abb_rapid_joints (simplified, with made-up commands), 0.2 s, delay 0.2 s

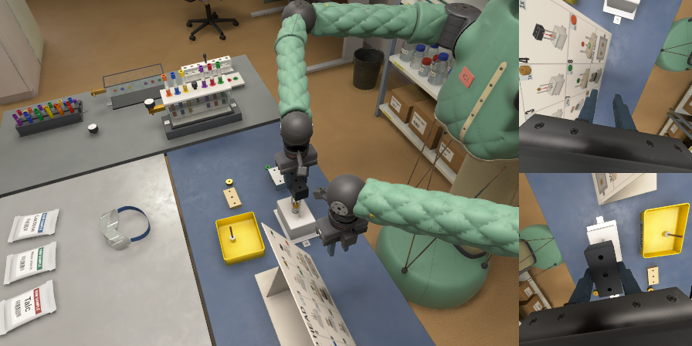R joints 98 19 -99 95 96 -83 -20, 768 86 1016, 0 0 -100, 100 8 0, 43. L joints 118 56 -122 108 101 -77 -39, 748 349 1039, 0 0 -100, -100 -7 0, 29. Torso joints 675. Camera 1017 800 1863, -13 -67 -73, -96 26 -6
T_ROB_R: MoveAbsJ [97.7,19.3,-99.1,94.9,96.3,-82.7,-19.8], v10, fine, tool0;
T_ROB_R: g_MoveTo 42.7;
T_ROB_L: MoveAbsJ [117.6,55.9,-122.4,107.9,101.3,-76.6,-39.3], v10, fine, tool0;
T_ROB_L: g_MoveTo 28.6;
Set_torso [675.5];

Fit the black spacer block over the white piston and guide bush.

T_ROB_R: MoveAbsJ [97.2,19.3,-99.2,94.8,95.9,-82.4,-19.7], v30, fine, tool0;
T_ROB_R: g_MoveTo 31.8;
